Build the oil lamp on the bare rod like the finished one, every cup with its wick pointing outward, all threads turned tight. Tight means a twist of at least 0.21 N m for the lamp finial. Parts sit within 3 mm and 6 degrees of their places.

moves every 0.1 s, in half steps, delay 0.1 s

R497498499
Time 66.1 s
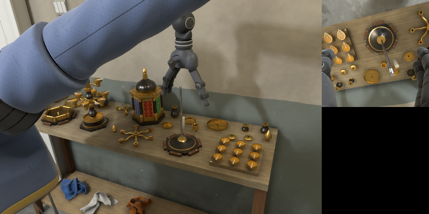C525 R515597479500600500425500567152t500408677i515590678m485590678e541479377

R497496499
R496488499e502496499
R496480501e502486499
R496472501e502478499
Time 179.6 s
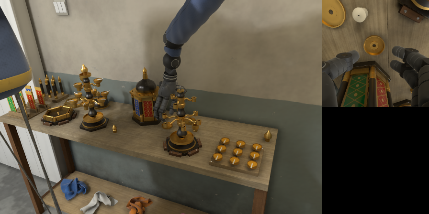C525 R496642527487599505442497419062t500457677i515541678m485542678e539495437

hold
hold
hold
hold
R499500498
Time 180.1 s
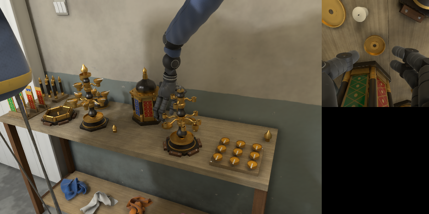C525 R496642527487599506442497419062t500457677i515541678m485542678e539494437

hold
hold
hold
R496514501499500498500
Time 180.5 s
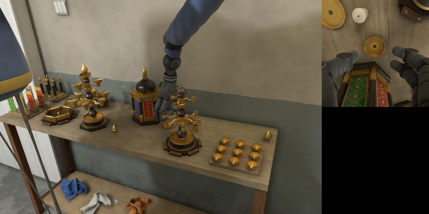C525 R496642527487599506442497419062t500457677i515541678m485542678e539494437

R496532501
R496542501
R498538501
R496530501500500500500
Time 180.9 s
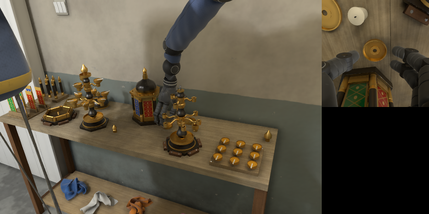C525 R496649527488599505442497419062t500457677i515541678m485542678e538498439

R496520499
R497510499
hold
hold
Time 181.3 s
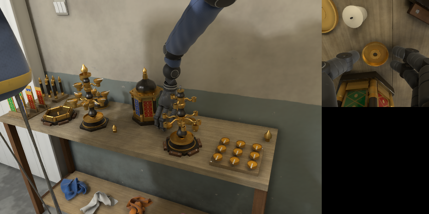C525 R496652527488599506442497419062t500457677i515542678m485542678e536501440

Rt500505500i500495500m500495500
hold
Rm500495500
Rt500505500i500495500m500495500
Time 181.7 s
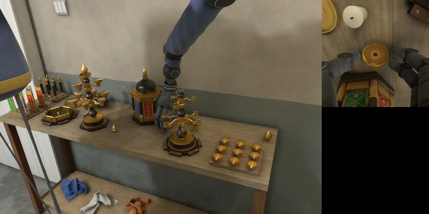C525 R496652527488599506442497419057t500459677i515541678m485538678e536501440

Rt500505500i500495500m500495500
Rt500505500i500495500m500495500
Rt500505500i500495500m500495500
Rt500505500i500495500m500495500
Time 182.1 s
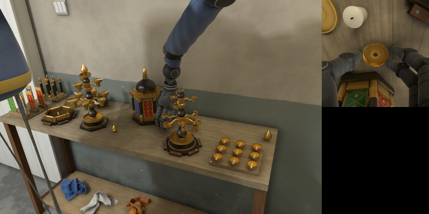C525 R496652527488599506442497419051t500462677i515539678m485532678e536501440

Rt500506500i500495500m500495500
Rt500501500i500495500m500500499
Ri500495500
Ri500495500
